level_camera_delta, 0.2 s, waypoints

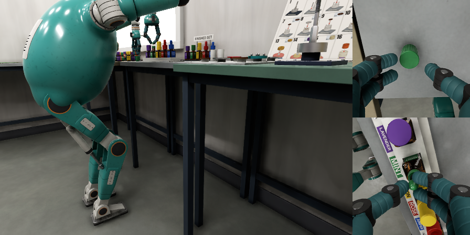R -140 -96 1330, 0 100 0, 94 0 35, 4, tips 0 -11 146, 12 9 147, -12 9 147. L -280 -39 1575, 0 100 0, 51 0 -86, 33, tips 0 26 146, 12 -25 147, -12 -24 147. Base. Camera 883, 0 28 96, 100 2 0

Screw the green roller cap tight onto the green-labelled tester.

R502506502500500500496t500503499i500497499m500498500 L501512502500500500501t500500500i500500501m500499499 B500500500
